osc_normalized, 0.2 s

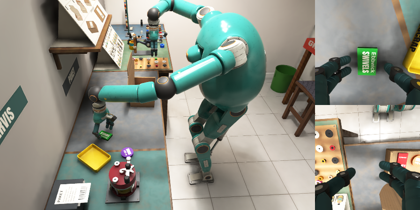R 367 -235 202, 0 0 -100, 1 100 0, 44, tips 0 -31 146, 12 30 146, -12 30 147. L 636 299 37, 2 -1 -100, 49 87 0, 62, tips 0 40 145, 12 -39 147, -12 -39 146. Base. Camera 410 1077 838, -4 -77 -63, -100 5 0

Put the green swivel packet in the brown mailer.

[0.000, 0.000, 0.000, 0.000, 0.000, 0.000, 0.30, 0.000, 0.000, 0.000, 0.000, 0.000, 0.000, 0.000, 0.000, 0.000, 0.000, 0.001, -0.085, 0.003, 0.012, 0.001, 0.00, 0.000, 0.000, 0.000, 0.000, 0.000, 0.000, 0.000, 0.000, 0.000, 0.000, 0.000, 0.000]
